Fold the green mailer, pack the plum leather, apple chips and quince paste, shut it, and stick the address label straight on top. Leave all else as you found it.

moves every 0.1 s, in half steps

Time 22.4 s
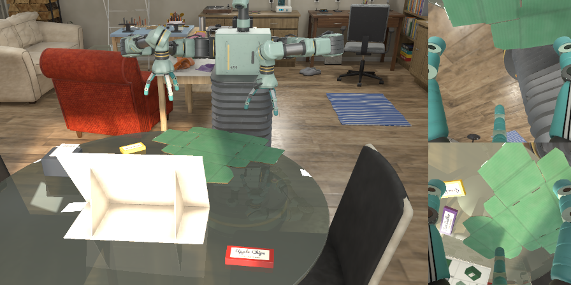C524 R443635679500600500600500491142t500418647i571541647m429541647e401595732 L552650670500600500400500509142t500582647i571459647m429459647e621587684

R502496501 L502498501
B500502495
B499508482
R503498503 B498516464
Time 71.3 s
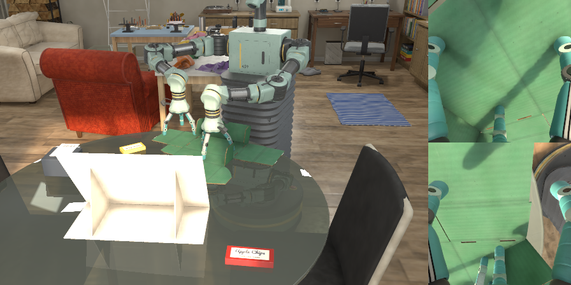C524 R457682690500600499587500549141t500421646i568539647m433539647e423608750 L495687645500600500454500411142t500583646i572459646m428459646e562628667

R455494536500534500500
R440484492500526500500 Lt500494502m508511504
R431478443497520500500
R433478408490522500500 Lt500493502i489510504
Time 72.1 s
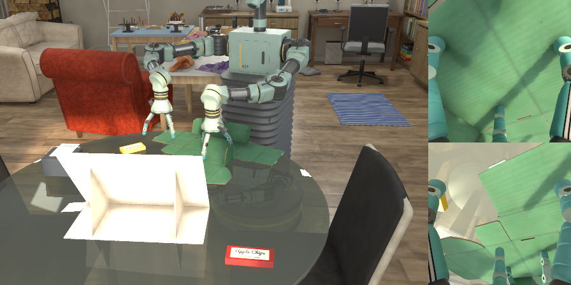C524 R438678672499599488599503513142t500418646i571541646m429541647e424608748 L495687645500600500454500411142t500582646i572459646m429459647e562628667

R453492399477540502500 Lm508511503
R453492399476540501500
R453492399476540501500
R453492399476540501500 Li488510505m509511504
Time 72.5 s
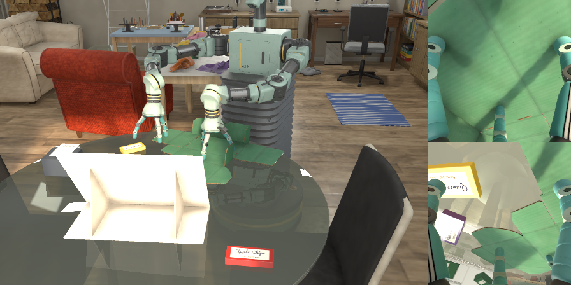C524 R430677655494597476599503490142t500418646i571541646m429541647e430609740 L495687645500600500454500411142t500582646i572459646m428459646e561628667

R462494417480534502500
R476496447
L506526502t500493503
hold
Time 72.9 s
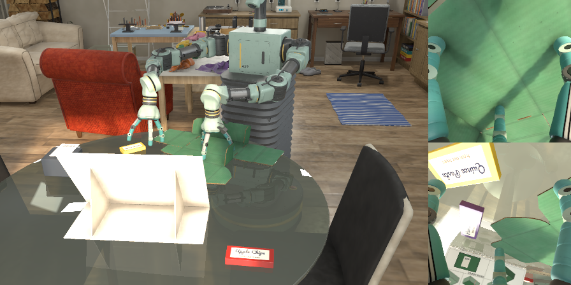C524 R426676646491595470597503478142t500418646i571541646m429541647e435611734 L495687645500600500454500411142t500582647i572459646m428459646e561628667

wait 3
Lt500492502
Li487510505m510511505
hold
R503500500
hold
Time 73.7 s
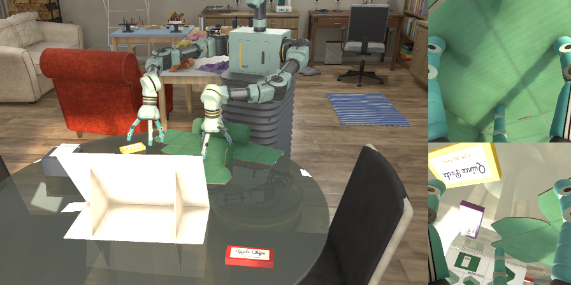C524 R426676646490595470597503478142t500418646i571541646m429541647e435611734 L495687645500600500453500411142t500582646i571459647m428459646e562628667

hold
R500500500 Lt500492503
hold
R501508498 L503528503m511511505
R504522498 L502530501
R505532497 L499530502
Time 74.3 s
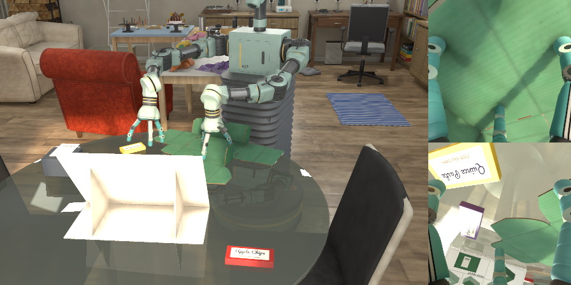C524 R426677646490595470597503478142t500418646i571541646m429541647e435612733 L495687645500600500454500411142t500582646i571459646m429459647e561628667

R505534497 Lt500492503
R509524495
R515514491 L497530503
R520506488 L496530505i486511505
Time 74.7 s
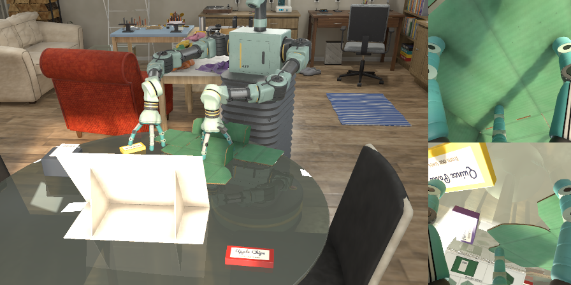C524 R427682646490595470598503478142t500418646i571541646m429541647e436614732 L495687645500600500454499411142t500581647i572458646m429458647e561628668

R523504488 L495530506m510513505
R520504488 L494530508
R515500491 L494530508501500498500t500494502i486512505
R511498493i499505500 Lm509515504
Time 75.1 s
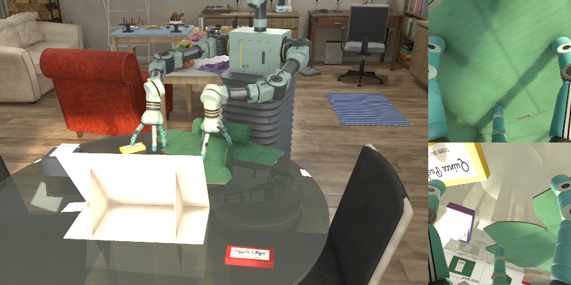C524 R429682645490595471598504479142t500418646i573534647m429541647e438614731 L494687645499600500454500411142t500581647i572459646m431457647e561628668

R507498495 Li485511505m508515504
R505496497i499508499 Lt500495502
R505494497i499510499 Lm506516504
R505492497i498511499
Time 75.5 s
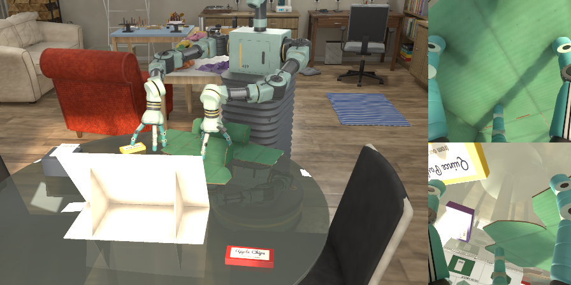C524 R430681645490595471598504479142t500418646i573534647m429541647e437614731 L494687645499600500454500411142t500581647i572460646m432457647e561628668

R507490495i498511498 Lt500495501i484510505m505516503
R507486495i498512498 Lt500496501
R508482494i498513498 Li484509505m504516503
R511476493i498514498 Li484509506
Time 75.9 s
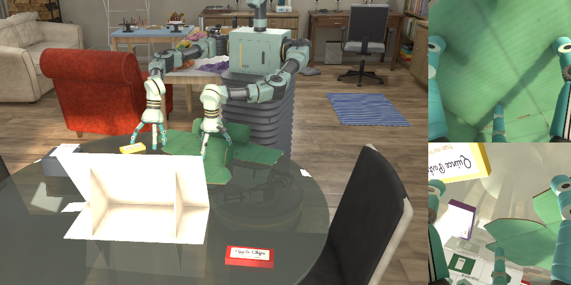C524 R429679645490595471598504479142t500418646i573535647m429541647e437613731 L494687645500600500454500411142t500581647i572460646m431458647e560628668

R514472493i498514498 Lm504516504
R518466491i497515498
R523460488i497516497 Lt500497502i483509506m504515504
R530454483e511468486 Lm504514503
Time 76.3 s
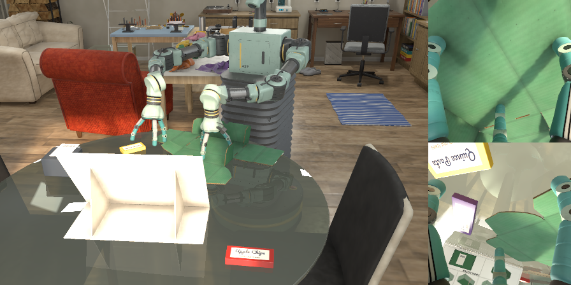C524 R430675644489595471598505480142t500418646i572536647m429541647e437610731 L494687645499600500454500411142t500581647i572460647m429461647e560628668

R542450478i497517497 L501532506m504513503
R553454471i497518497 L502532504t500497501
R566464464i497518497 L503532503t500498500i483508505m504511502
R574482460497508497500i497518496 L504532501
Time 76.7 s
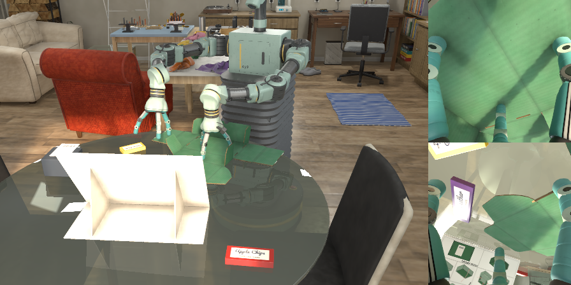C524 R435667642490595471598504480142t500418646i571540647m429541647e440605728 L494687645500600500453500412142t500581647i571460647m429462648e560628668

R580508460497512497500 Lm505510502
R573530465497516497500i499510497 Lt500498501m505509502
R560542472496518499500i502502499 Li484508505m506508503
R552548478495518496500i502498501 Lm506508503
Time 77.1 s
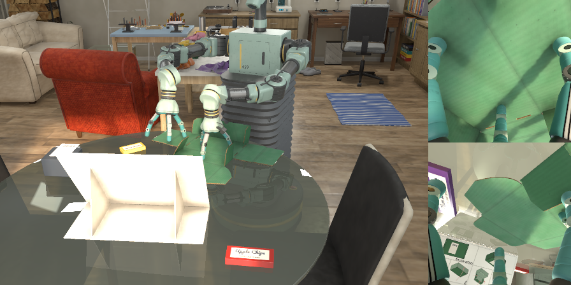C524 R448668635491595471596501473142t500418646i567558643m429541647e447606722 L494687645500600500453500412142t500581647i570459647m428462646e560628668

R545550480495516496500i501495502 Lm506507503
R537552484497514497500i501493502 Lm507507503
R527554489498510499500i500493502 Li485508505m507506503
R516544493498508499500i500493502 Lm507505503
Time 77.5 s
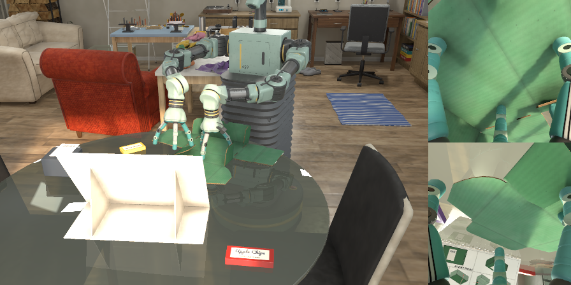C524 R455676632490595470594499465142t500418646i569552645m429541647e451610719 L494687645500600500453500412142t500581647i570459647m428462646e560628668

R508528496i500494502
Ri500494502 Lm508505504
Ri499494501 Lm508504504
R500502500i499494501
Ri500493501 Li485509505m508504503
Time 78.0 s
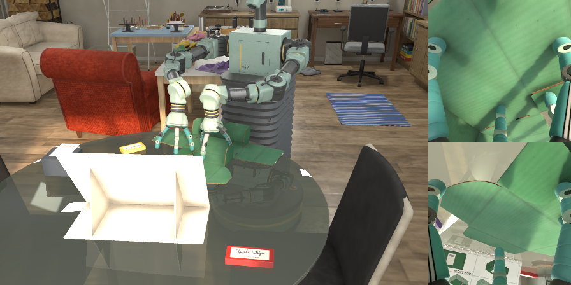C524 R456679632490595470593498463142t500418646i569545646m429541647e452612718 L494687645500600500453500412142t500581647i570459647m428461647e560628668

R500498500t500505501i498493501m504498500 Lm508503503
R504480501500504500500t500506500i497494500m505498500
R509456505502510501500i496496500 Li485509506m508502503
R504428508t500503500i496498500m503498500e496448502 Le498518506
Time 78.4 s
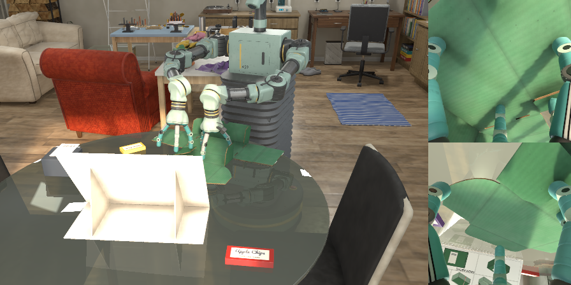C524 R456677632490595470592498461137t500424647i566538647m433539647e452611718 L494687645500600500453500412142t500581647i571459647m429461647e560628668

R496412515503506500500t500503500i496498500m503498500
R486412520504502498500i496498500m503498500 Li485509505
R485424524507500495500t500503500i496498500m503498500 L506530502m508502503
R487452528509500495500t500503500i496498500m503498500 L503524503m508502502
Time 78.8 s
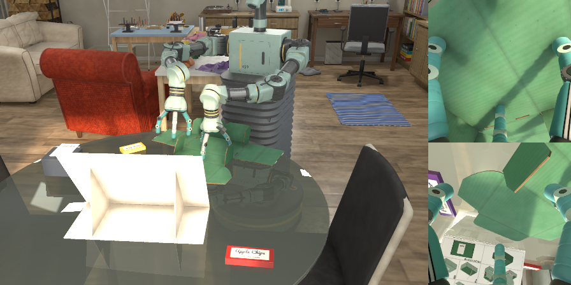C524 R455662636490596473591498459128t500428647i561535647m438536647e449601720 L494687645500600500454500411142t500581647i571459647m429460647e560628668

R489480532509500495500t500503500i496498500m503498500 L502514501
R496504530511500496500t500503500i496498500m503498500 L499498502m508501502
R501516524508502496500t500503500i496498500m503498500 L502480504
R506520518507502498500t500503500i496498500 L507468514m506502502
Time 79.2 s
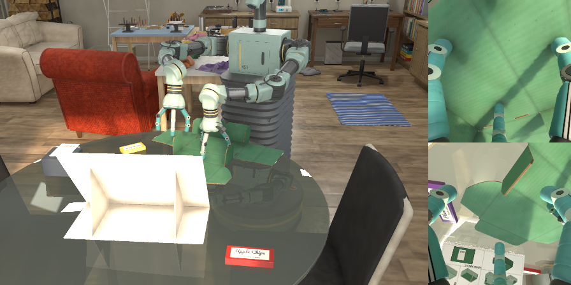C524 R454662640492597478591498459120t500431647i557533647m441534647e447600722 L493687645501600500454500411140t500580647i566462649m433460648e560627668

R509520518507504498500t500503500i496498500m503498500 L517460527t500501499i492505502
R510516519506504499500t500503500i496498500 L530468545t500502499i504497498m496499499
R510516519507504498500t500503500i496498500m503498500 L540482562i512493496m494498498
R510518516507502498500t500503500i496498500m503498500 L546498569i512493496m494498498
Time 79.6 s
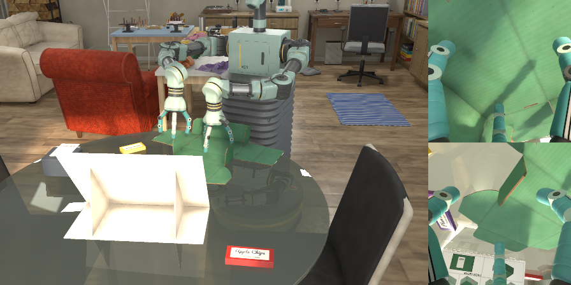C524 R455666643493598482590498456111t500435647i552530647m444532647e446601723 L498682652500600500454500411141t500581647i565463649m432460648e566625664

R509520515508504499500t500503500i496498500m503498500 L545506571i509495497
R509522515508504499500t500503500i496498500m503498500 L535514558
R509522515t500504500i496498500m503498500 L527520543
R507522514504502498500i496498500m503498500 L515526523m499500500
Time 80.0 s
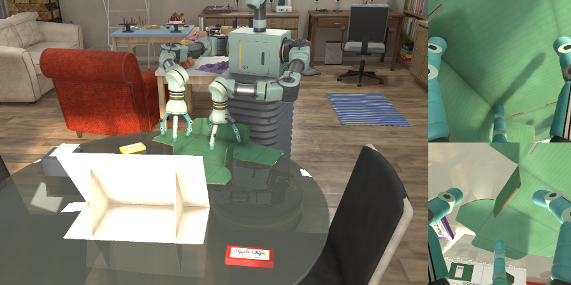C524 R456670645493599486589500455102t500439647i548528647m447530647e447602722 L503685661500600500454500411142t500582646i571459647m430459647e573627662

R505524509t500504500i496497500m503498500 L508530512
R502524507t500503500i496497500m503498500 L503532505
R502522504t500504500i496497500m504498500 L502530501
R503516503502500501500t500503500i496498500 L502526501
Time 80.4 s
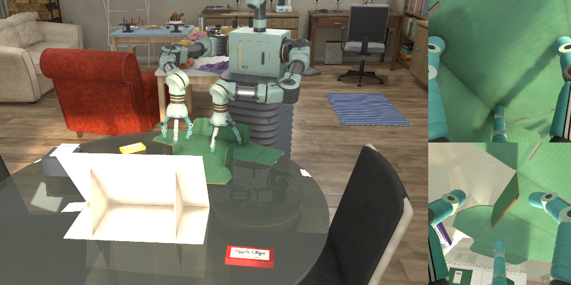C524 R457674646494599487589500454093t500443647i544525647m451528647e447605722 L504687662500600500454500411142t500582646i572458646m429458646e574629663

R502510501t500504500i496498500m504498500
Rt500503500i496498500m504498500 L503526503
Rt500503500i496498500m504498500
Rt500504500i496498500m504498500 Li498501501m500502501
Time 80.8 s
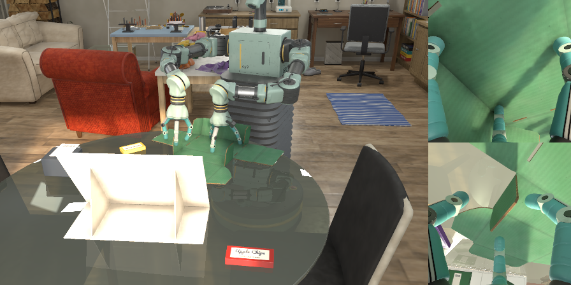C524 R457675646493599487589500454085t500447647i540523647m455526647e447606722 L503687662500600500454499411142t500582646i572458646m429458646e574630663

Rt500504500i496498500m504498500 Li498502501
Rt500505500i496497500m504498500 Lt500501500m500503500
Rt500505500i496497500m504498500 Lm501503500
R499496502t500505500i496497500m504498500
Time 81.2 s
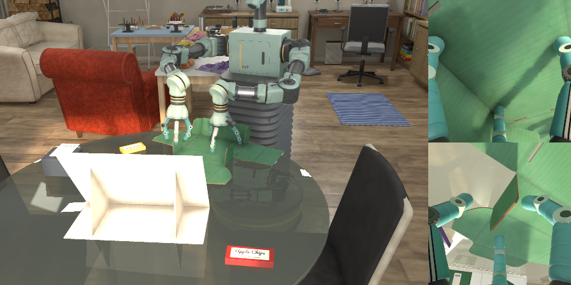C524 R457675646493599487589500454074t500453647i535520647m459524647e447606722 L504687662500600500454499411142t500582646i572458646m429458646e574630663

Rt500505500i495498500m504497500 Lm501503501
Rt500505500i495498500m504497500 Li497502502m501504502
Rt500505500i495498500m505497500 Li497503502
Rt500505500i495497500m505497500
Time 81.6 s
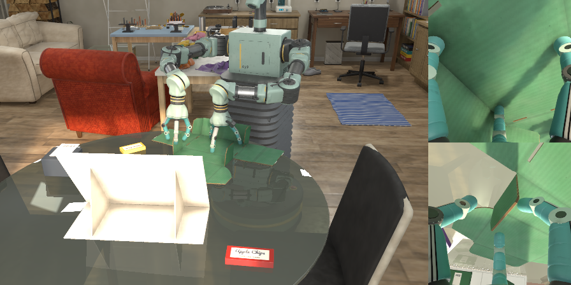C524 R457675646493599487589500454064t500458647i530518647m463521647e447606722 L503687662500600500454500411142t500582646i572458646m429458646e574630663

Rt500505500i495497500m505497500 Lt500500501i496503502
Rt500505500i495497500m505497500 Lm501505502
Rt500506500i495497500m505497500
Rt500506500i495497500m505497500 Li496503502
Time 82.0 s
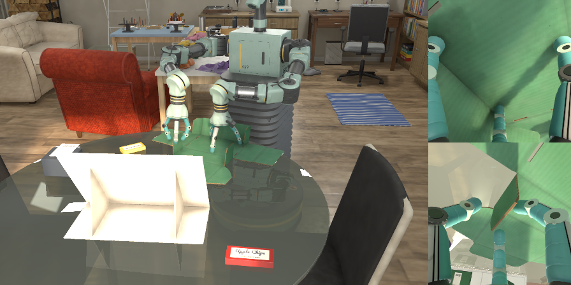C524 R457674646493599487589500454049t500465647i524514647m470517647e447606722 L504687662500600500454500411142t500582647i572458646m429458647e574630663

Rt500506500i495497500m505497500 Lm501505501
Rt500506500i495497500m505497500 Lt500499500
Rt500506500i495497500m505497500
Rt500506500i495497500m505497500 Li495504502
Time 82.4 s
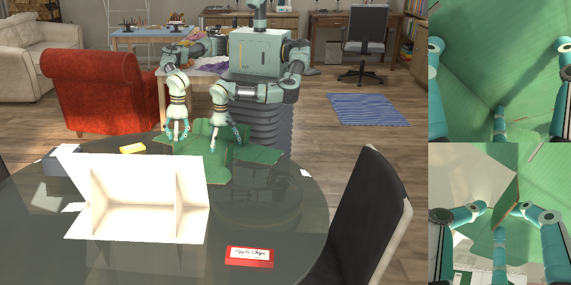C524 R457674646493599487589500454036t500473647i519511647m475514647e447606722 L504687662500600500454500411142t500583647i572458646m428458646e574630663

Rt500506500i495497500m505497500 Lt500499500i495504503
Rt500506500i495497500m505497500
Rt500506500i495497500m506497500 Lm502505502
Rt500506500i495497500m506497500 Lt500498500
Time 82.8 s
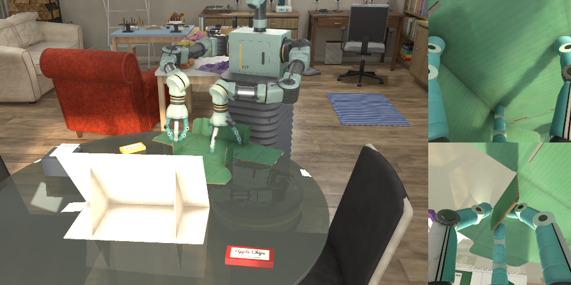C524 R457675646493599487589500454022t500480647i513508647m481511647e447606722 L504687662500600500454500411142t500583646i572458647m428458646e574629663

R500500500t500506500i495497500m506497500
Rt500506500i495497500m506497500 Li494505502m502506501
Rt500506500i495497500m506497500
Rt500506499i495497499m506497499
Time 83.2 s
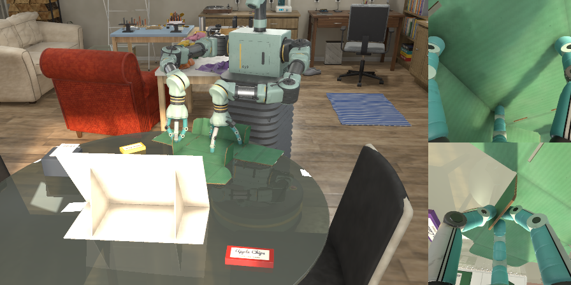C524 R457675646493599487589500454009t500487647i508505647m488507647e447606722 L504687662500600500454500411142t500583645i572458646m428459646e574630663

R502500501t500506499i495497499m506497499 Lt500497502i494505503m503506502
Rt500500499m505497499
R500502500t500499500m504497500
R500502500m504497500 Lt500496502i493506504m503506503
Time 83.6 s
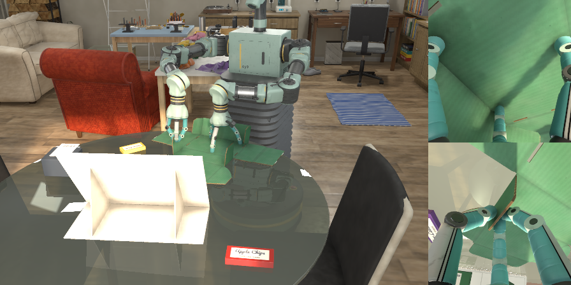C524 R457675646493599487589500454004t500487647i506504648m492504647e447606722 L504687662500600500454500411142t500583646i572458646m428459646e574630663

Rt500501500i498498499
Rt500511494i486491490m513493491
R500502500t500521488i474485479m524487480 Lm504507503
Rt500527482i467481469m531483470 Li493506503
hold
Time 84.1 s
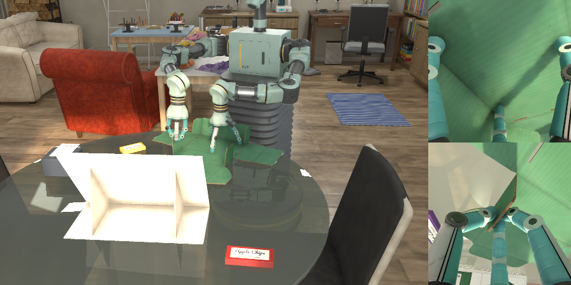C524 R457675646493599487589500454000t500489646i505503646m494503646e447606722 L504687662500600500454500411142t500583646i572458646m428459647e574629663

R500500500m530483472 Lt500495501i492506503
R500502500
Lt500495502
hold
Li492507504
Lm505507502
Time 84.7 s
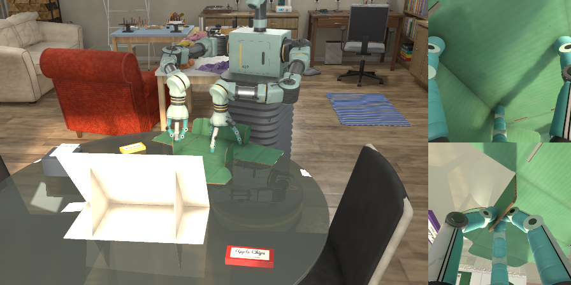C524 R457675646493599487589500455000t500490645i504503646m494503646e447606722 L504687662500600500454500411142t500583646i572458646m428459646e574630663

Lt500494502
Li491507504
Lm505507503
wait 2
R501498506
R502496510 Li490508504m506507503
R506490515499500502500 Lt500493502
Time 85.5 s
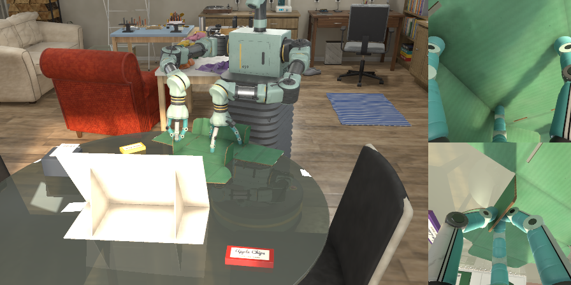C524 R457675646493599487589500455000t500490645i504503646m494503646e447606722 L504687662500600500454500411142t500583646i572458646m428459646e574630663

R509486520497500500500 Li490508505
R514484527e480478518 Lt500493503m506508504
R516482534496500502500 Lt500493503
R521482541495502503500
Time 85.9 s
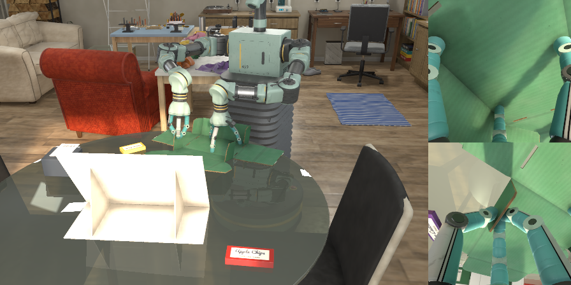C524 R459673650492599484589500455000t500490646i504503646m494503646e443603725 L503687662500600500454500411142t500582647i572458647m429458647e574629663

R523486545493502505500 Li490509504
R526490547491500505500 Li489509504m506509503
R526494550489500507500
R528500551488500505500
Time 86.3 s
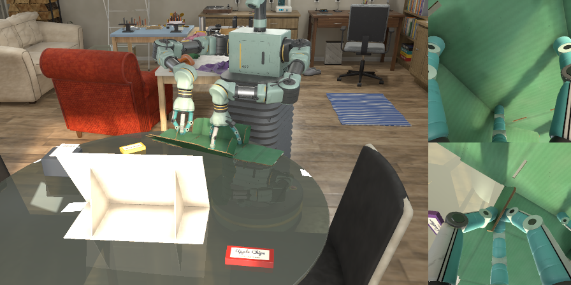C524 R462671656489597479589500454000t500490646i504502646m494503646e438599730 L503687662500600500453500412142t500582647i572458646m429458647e574629663

R528506551486500507500 Li489509505
R527514549486500507500 Lm506510503
R524518546486500507500 Li488509505
R522524542489500507500 Li488510505
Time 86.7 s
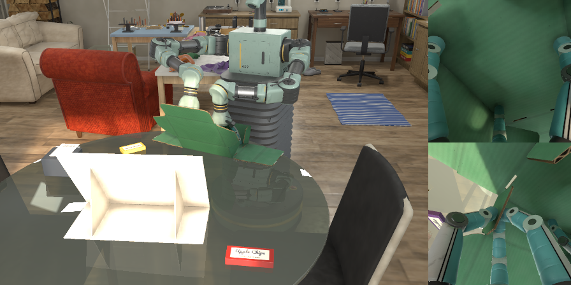C524 R466672663484594469589500455000t500490646i504502646m494503646e434598735 L503687662500600500453500412142t500582647i572459646m429458646e574629663

R519526537491500505500
R519526531492502504500
R514526524493502502500 Lm506510504
R510528519496502502500 Li487509505
